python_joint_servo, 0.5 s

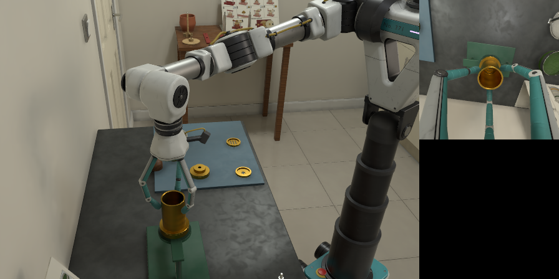R joints 77 14 -59 41 -120 98 161, 714 -110 190, 0 0 -100, 76 65 0, 57, tips 0 -32 198, 32 19 200, -30 19 199. Torso joints 492. Base. Camera 1084 532 831, -51 -68 -53, -80 60 0
arm.servo_j([1.344, 0.251, -1.029, 0.719, -2.087, 1.706, 2.810])
arm.gripper.move(0.057)
arm.move_thumb(0.000, -0.032, 0.198)
arm.move_index(0.032, 0.019, 0.200)
arm.move_middle(-0.030, 0.019, 0.199)
torso.move(0.492)
base.move(0.000, 0.000, 0.000)

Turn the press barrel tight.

arm.servo_j([1.375, 0.250, -1.114, 0.687, -2.011, 1.673, 1.629])
arm.gripper.move(0.062)
arm.move_thumb(0.000, -0.037, 0.199)
arm.move_index(0.033, 0.019, 0.199)
arm.move_middle(-0.032, 0.020, 0.199)
